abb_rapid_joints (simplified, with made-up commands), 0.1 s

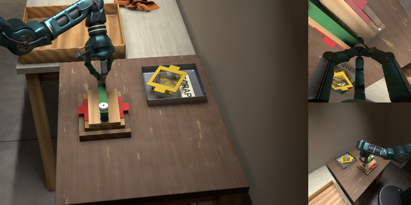R joints 2 41 62 -41 -112 -83, 569 -81 136, 0 0 -100, 37 93 0, 11, tips 0 -15 153, 11 7 153, -12 7 153. Torso joints 795. Base. Camera -142 -1124 1061, 52 56 -64, 75 -66 2
MoveAbsJ [1.7,40.9,61.7,-40.6,-112.2,-82.7], v10, fine, tool0;
g_MoveTo 11.1;
Set_thumb [0.0,-14.7,153.0];
Set_index [11.5,6.6,152.8];
Set_middle [-11.8,6.8,152.9];
Set_torso [795.5];
Set_base [0.0,0.0,0.0];

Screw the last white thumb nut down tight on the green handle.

MoveAbsJ [1.2,34.8,73.9,-40.9,-101.6,-105.1], v500, fine, tool0;
g_MoveTo 13.0;
Set_thumb [0.0,-13.8,152.6];
Set_index [12.7,7.6,153.1];
Set_middle [-13.1,7.4,153.9];
